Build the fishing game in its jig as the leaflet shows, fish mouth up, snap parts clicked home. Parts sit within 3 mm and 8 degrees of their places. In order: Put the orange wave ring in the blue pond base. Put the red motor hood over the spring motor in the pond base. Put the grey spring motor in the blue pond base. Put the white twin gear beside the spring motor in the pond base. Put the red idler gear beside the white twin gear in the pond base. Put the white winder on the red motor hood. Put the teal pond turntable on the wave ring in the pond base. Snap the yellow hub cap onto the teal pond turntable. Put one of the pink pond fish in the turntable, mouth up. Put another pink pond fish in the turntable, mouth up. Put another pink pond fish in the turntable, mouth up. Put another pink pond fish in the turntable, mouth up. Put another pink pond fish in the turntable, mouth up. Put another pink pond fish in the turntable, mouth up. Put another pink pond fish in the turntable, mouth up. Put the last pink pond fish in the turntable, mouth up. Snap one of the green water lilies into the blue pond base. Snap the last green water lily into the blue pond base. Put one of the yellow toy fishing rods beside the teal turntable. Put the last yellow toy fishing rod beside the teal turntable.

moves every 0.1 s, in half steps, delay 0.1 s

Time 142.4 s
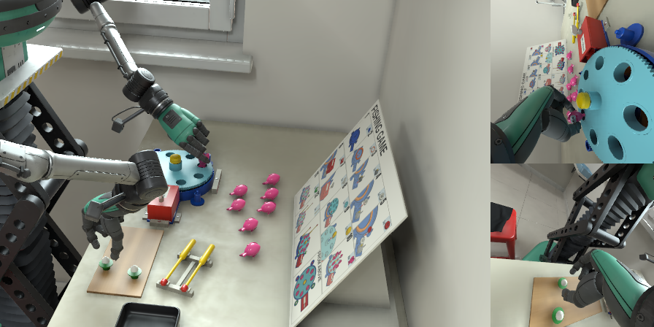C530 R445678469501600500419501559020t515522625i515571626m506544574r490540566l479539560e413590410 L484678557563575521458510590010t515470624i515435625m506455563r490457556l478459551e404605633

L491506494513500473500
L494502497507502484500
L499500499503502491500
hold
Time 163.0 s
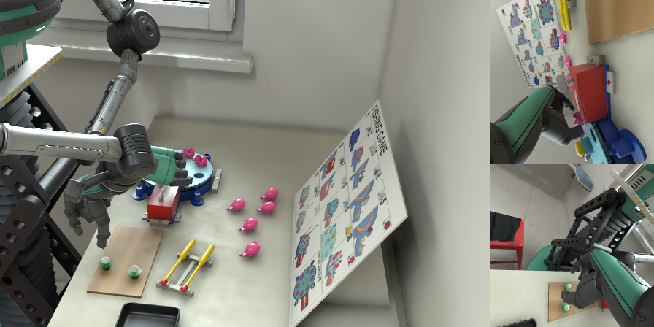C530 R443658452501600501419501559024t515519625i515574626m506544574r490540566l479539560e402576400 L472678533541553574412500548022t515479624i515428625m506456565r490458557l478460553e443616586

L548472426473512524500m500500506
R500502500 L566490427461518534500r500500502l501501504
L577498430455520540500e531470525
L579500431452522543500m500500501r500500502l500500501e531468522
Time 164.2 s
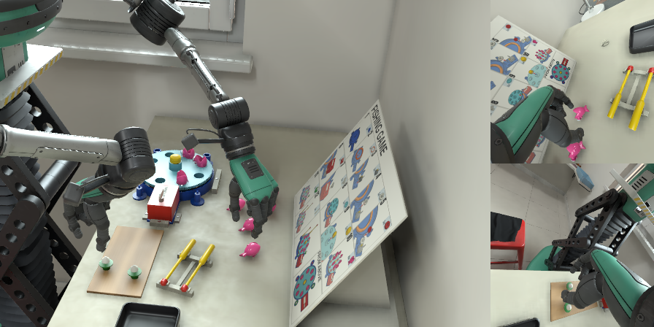C530 R443659451501600500419501559024t515519625i515574626m506544574r490540566l479539560e401576400 L510677487492600499441496581029t515484624i515423625m506457574r490459566l479461560e458602576

L506518497489504506500
L500510503
L500504503
hold
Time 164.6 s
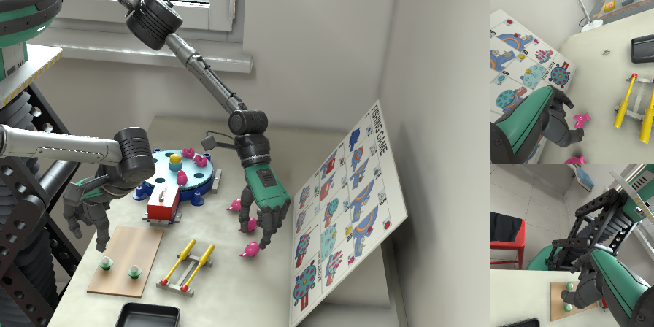C530 R443659451501600500419501559024t515519625i515574626m506544574r490540566l479539560e401576400 L513681485486598490444500583029t515484624i515423625m506457574r490459566l479461560e457602570

hold
hold
R501496510t500504499i500498499 L499512499499498501500t500496500i500504500
R502496524t500509499i500493499m500500499r500500499l500501498 L500526497499496501500
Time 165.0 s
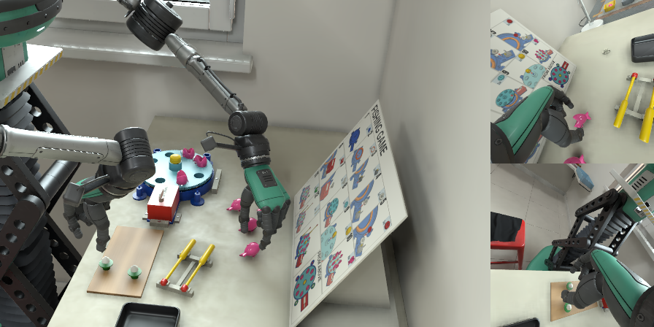C530 R443659451501600500419501559024t515520625i515574625m506544574r490540566l479539560e401576400 L513681485486598490444501583029t515483624i515423625m506457574r490459566l479461560e457602570

R505522547t500503500i500499500m500499500r500501500l500500499 L500532497500496500500t500496500i500504500
R506554565t500504500i500496500m500500499r500500499 L500530500t500497500i500504500
R508576569t500497500i500501500m500500501r500500501l501500501 L500520500t500497500i500504500
R509578562 Lt499497500i500504500
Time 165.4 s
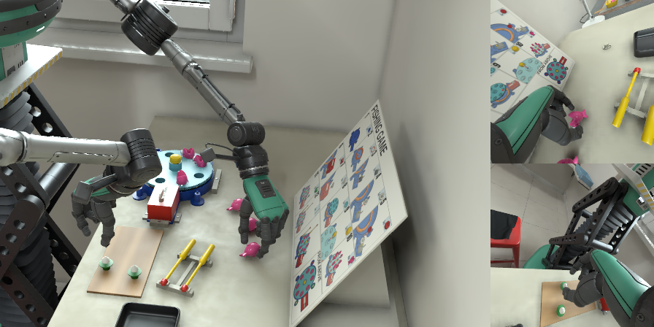C530 R444666462501600500419500559016t515525624i516570625m506543573r490540565l478539559e406581403 L512688484486598489442500582022t516479624i515428625m506457574r490459566l479461560e455604566

R503562542 L500500500t499497500i500504500
R500538523 Lt500497500i500504500
R499520507 Lt500497500i500504500
R499508501 Lt500497500i500504500
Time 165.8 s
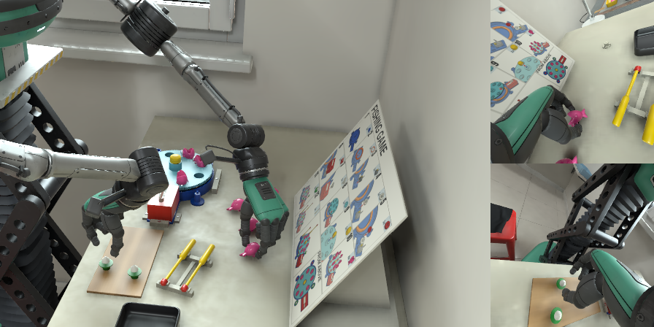C530 R445677469501600500419500559019t515523624i516571625m506543574r490540566l479539560e412590410 L513688484486598489442501582016t515476624i515432625m506457574r490459566l479461560e455604565

Lt500499500i500499500
R501500499 Lt500497499i500503499
Lt501493498i501508498m500500497r500500498l500500498
R500500500 Lt501490498i501511497r500500497l501500497
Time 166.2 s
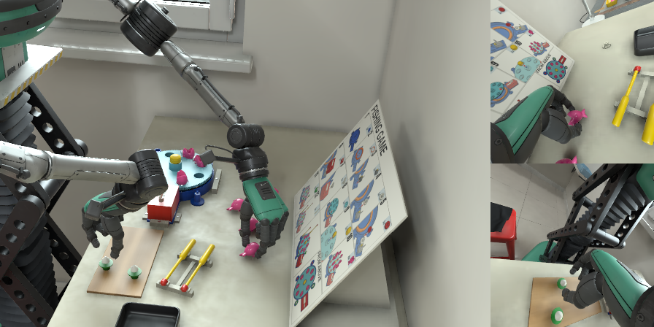C530 R445678469501600500419501559019t515523624i516571625m506543574r490540566l479539560e413590410 L512688484486598489442501582014t515474624i515434625m506456574r490459565l479461559e455604565

Lm500500497
L500498500t500490498m500500497r500500497l501499497
L500488503t500490498m500500497r500500497
L497470506500502500500m500500497l500500498
